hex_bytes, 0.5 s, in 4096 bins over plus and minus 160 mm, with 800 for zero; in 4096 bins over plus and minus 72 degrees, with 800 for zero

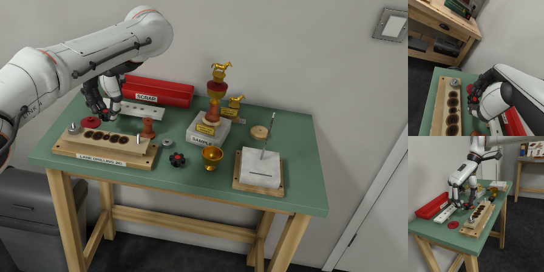R -199 560 774, 0 100 0, -78 0 62, 30, tips 21 40 177, 34 91 178, 8 92 178, -14 60 79, -31 59 72. Camera 1513, 7 62 78, 99 -11 0

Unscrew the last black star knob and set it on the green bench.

66875FA978078027EBE2A800800800800800800800800800800800800800800800
